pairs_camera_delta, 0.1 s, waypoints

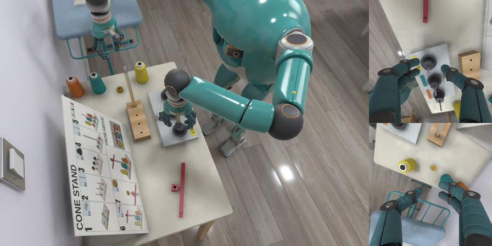R -269 -262 1010, -3 50 86, -71 60 -37, 32, tips 0 -25 145, 12 24 146, -12 24 146. L -22 3 962, -1 50 87, -100 -2 0, 42, tips 0 30 145, 12 -29 147, -12 -29 147. Base. Camera 964, 2 -49 -87

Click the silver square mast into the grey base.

R: position x=+21 y=-10 z=-83 rotation rx=+0.4 ry=+1.1 rz=+0.1 grip=-16 thumb thumb_x=+0 thumb_y=+8 thumb_z=-2 index index_x=+0 index_y=-6 index_z=-2 middle middle_x=+0 middle_y=-6 middle_z=-2 | L: position x=-12 y=+82 z=-53 rotation rx=-0.4 ry=-0.1 rz=+0.0 grip=-1 thumb thumb_x=+0 thumb_y=+0 thumb_z=+0 index index_x=+0 index_y=+0 index_z=+0 middle middle_x=+0 middle_y=+0 middle_z=+0 | base forward=+0 left=+0 turn_left=+0.0
